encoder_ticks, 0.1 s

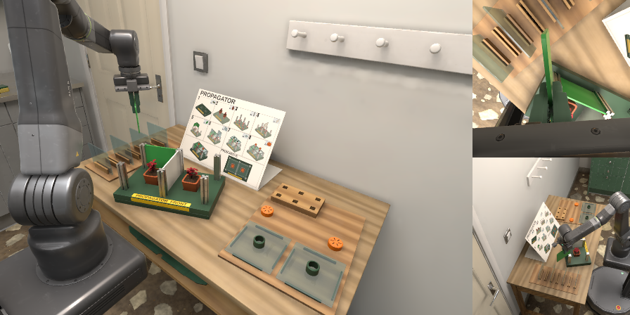R joints -42 27 82 0 71 -14, 460 272 248, 1 0 -100, 82 -57 0, 3. Torso joints 488. Base. Camera -89 -568 600, 71 50 -50, 60 -80 4
1571,2356,2976,2046,2855,1894,3,488,0,0,2048

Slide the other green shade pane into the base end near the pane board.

1571,2274,3085,2050,2833,2058,0,488,0,0,2048
